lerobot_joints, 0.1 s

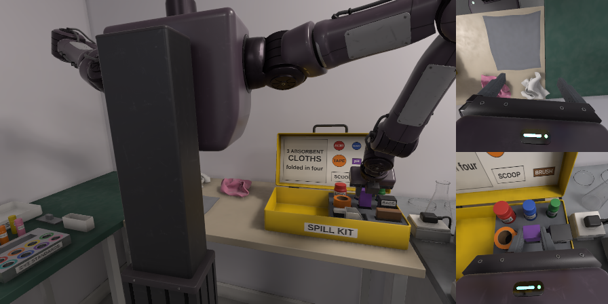R joints 62 116 -121 123 9 -12 -101, 322 -470 125, 66 -6 -74, -8 -100 0, 32. L joints 143 59 -140 117 -77 21 124, 419 311 312, 0 0 -100, 26 97 0, 110. Torso joints 820. Base. Camera -508 -256 450, 94 27 -22, 27 -96 -5
{"right_j1.pos": 62.0, "right_j2.pos": 115.5, "right_j3.pos": -120.6, "right_j4.pos": 123.4, "right_j5.pos": 8.6, "right_j6.pos": -12.3, "right_j7.pos": -100.9, "right_grip.pos": 29, "left_j1.pos": 143.1, "left_j2.pos": 59.0, "left_j3.pos": -140.2, "left_j4.pos": 116.9, "left_j5.pos": -77.1, "left_j6.pos": 20.8, "left_j7.pos": 124.0, "left_grip.pos": 100, "t1.pos": 819.7, "forward.pos": 0.0, "left.pos": 0.0, "turn_left.pos": 0.0}

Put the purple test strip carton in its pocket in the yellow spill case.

{"right_j1.pos": 62.0, "right_j2.pos": 115.2, "right_j3.pos": -121.0, "right_j4.pos": 123.3, "right_j5.pos": 9.1, "right_j6.pos": -12.5, "right_j7.pos": -101.0, "right_grip.pos": 23, "left_j1.pos": 143.1, "left_j2.pos": 59.0, "left_j3.pos": -140.2, "left_j4.pos": 116.9, "left_j5.pos": -77.1, "left_j6.pos": 20.8, "left_j7.pos": 124.0, "left_grip.pos": 100, "t1.pos": 819.7, "forward.pos": -0.1, "left.pos": -0.1, "turn_left.pos": 0.0}
